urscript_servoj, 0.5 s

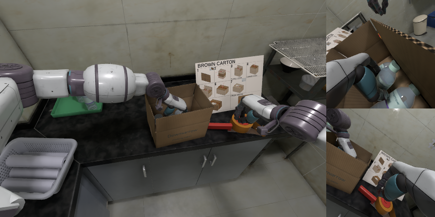R joints 72 57 -69 122 37 -49 43, 665 -121 208, 24 13 -96, 83 48 27, 0, tips 20 52 152, 31 65 155, 5 65 154. L joints 86 52 -91 102 74 -44 -2, 672 159 75, -4 7 -100, -59 81 8, 51, tips 22 -20 154, 30 -92 155, 6 -91 154. Torso joints 526. Base. Head 20 46. Camera 156 28 702, 65 24 -72, 35 -94 0
servoj([1.2509, 0.9931, -1.2000, 2.1262, 0.6459, -0.8581, 0.7516]) # right
rq_move(255) # right
set_thumb([0.020, 0.052, 0.152]) # right
set_index([0.031, 0.065, 0.155]) # right
set_middle([0.005, 0.065, 0.154]) # right
servoj([1.4974, 0.8992, -1.5938, 1.7728, 1.2994, -0.7619, -0.0416]) # left
rq_move(146) # left
set_thumb([0.022, -0.020, 0.154]) # left
set_index([0.030, -0.092, 0.155]) # left
set_middle([0.006, -0.091, 0.154]) # left
set_torso([0.526])
set_base([0.000, 0.000, 0.0000])
set_head([0.3578, 0.7991])

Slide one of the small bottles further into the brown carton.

set_thumb([0.021, 0.054, 0.152]) # right
set_index([0.030, 0.063, 0.154]) # right
servoj([1.4970, 0.8983, -1.5938, 1.7707, 1.3033, -0.7622, -0.0446]) # left
rq_move(125) # left
set_thumb([0.022, -0.015, 0.153]) # left
set_index([0.030, -0.100, 0.155]) # left
set_middle([0.006, -0.098, 0.154]) # left
set_base([0.000, 0.000, 0.0002])
